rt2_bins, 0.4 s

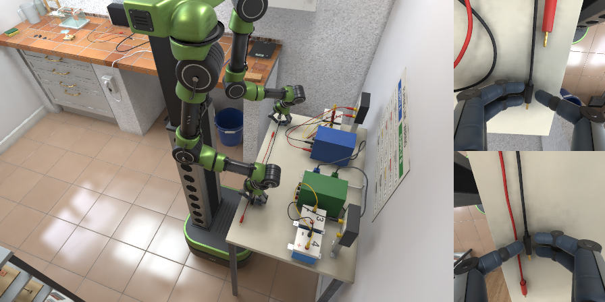R 241 -177 7, 2 0 -100, 100 0 2, 15, tips 0 -17 130, 12 15 131, -12 15 130. L 232 357 7, 0 0 -100, -100 1 0, 15, tips 0 16 129, 12 -15 130, -12 -15 130. Base. Camera 418 -863 1180, -26 60 -76, 94 35 -4

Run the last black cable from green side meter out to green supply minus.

0 130 128 123 128 131 128 225 128 128 128 128 128 128 128 128 128 127 128 123 128 128 128 226 128 128 128 128 128 128 128 128 128 128 128 128
